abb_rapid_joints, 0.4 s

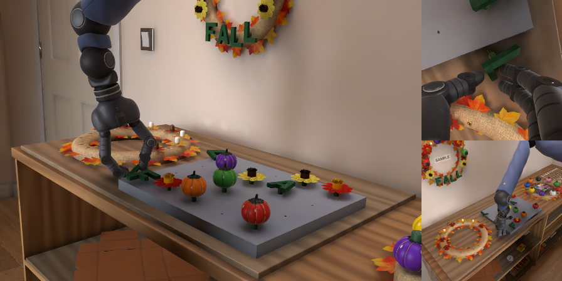R joints 104 20 -129 117 -66 -15 46, 674 -123 39, 22 -19 -96, -71 65 -29, 22, tips 0 -24 176, 15 21 178, -15 21 178. Torso joints 749. Camera -162 -802 372, 85 47 -24, 49 -87 3
MoveAbsJ [103.5,19.9,-128.6,116.8,-65.8,-15.4,45.8], vmax, fine, tool0;
g_MoveTo 22.2;
Set_thumb [0.0,-23.7,176.5];
Set_index [15.2,20.7,178.0];
Set_middle [-15.2,21.3,177.9];
Set_torso [748.8];

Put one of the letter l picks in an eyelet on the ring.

MoveAbsJ [103.1,20.1,-128.2,116.6,-66.2,-15.8,45.6], vmax, fine, tool0;
g_MoveTo 17.9;
Set_thumb [0.0,-19.7,176.5];
Set_index [15.2,18.1,177.7];
Set_middle [-15.2,17.2,177.8];
